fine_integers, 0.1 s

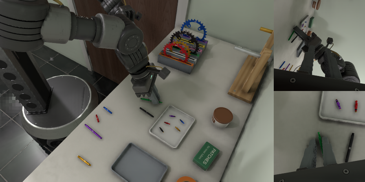R 611 -478 16, 36 -14 -92, -35 -94 0, 13. L 565 -290 140, 42 -89 -17, 17 -11 98, 20. Camera 527 -906 594, 3 63 -78, 100 -8 -3
61071,-47836,1595,29594,-5395,5993,1310,56544,-28974,14011,16812,4695,2385,2004

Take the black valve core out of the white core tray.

61048,-49455,4458,29234,-6320,5989,1310,56549,-28928,14087,15394,8169,-804,2004
